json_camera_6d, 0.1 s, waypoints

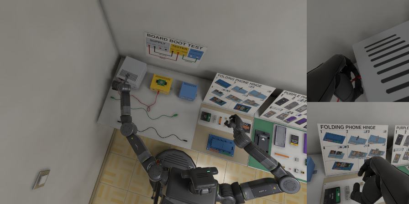R 515 122 1209, -35 -12 93, 72 -67 18, 9, tips 18 30 106, 18 64 108, 6 43 74, -10 40 66, -21 39 60. L -286 -148 1473, 8 0 100, 94 32 -8, 0, tips 17 -36 106, 19 -55 108, 7 -45 62, -10 -43 56, -22 -42 51. Base. Camera 1416, 0 -26 -97
{"right": {"position": [0.515, 0.122, 1.209], "rotation": [-0.600, -0.735, -0.316, 0.721, -0.668, 0.185], "gripper": 0.009, "thumb": [0.018, 0.030, 0.106], "index": [0.018, 0.064, 0.108], "middle": [0.006, 0.043, 0.074], "ring": [-0.010, 0.040, 0.066], "little": [-0.021, 0.039, 0.060]}, "left": {"position": [-0.286, -0.148, 1.473], "rotation": [0.321, -0.947, -0.030, 0.944, 0.322, -0.077], "gripper": 0.000, "thumb": [0.017, -0.036, 0.106], "index": [0.019, -0.055, 0.108], "middle": [0.007, -0.045, 0.062], "ring": [-0.010, -0.043, 0.056], "little": [-0.022, -0.042, 0.051]}, "base": [0.000, 0.000, 0.000]}

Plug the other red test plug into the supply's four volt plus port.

{"right": {"position": [0.515, 0.122, 1.209], "rotation": [-0.600, -0.735, -0.317, 0.721, -0.668, 0.185], "gripper": 0.009, "thumb": [0.017, 0.030, 0.106], "index": [0.018, 0.064, 0.108], "middle": [0.006, 0.043, 0.073], "ring": [-0.010, 0.041, 0.065], "little": [-0.022, 0.040, 0.059]}, "left": {"position": [-0.284, -0.154, 1.474], "rotation": [0.375, -0.926, -0.039, 0.922, 0.377, -0.091], "gripper": 0.000, "thumb": [0.022, -0.057, 0.092], "index": [0.024, -0.036, 0.093], "middle": [0.007, -0.045, 0.062], "ring": [-0.010, -0.043, 0.055], "little": [-0.022, -0.042, 0.050]}, "base": [0.000, 0.000, 0.000]}
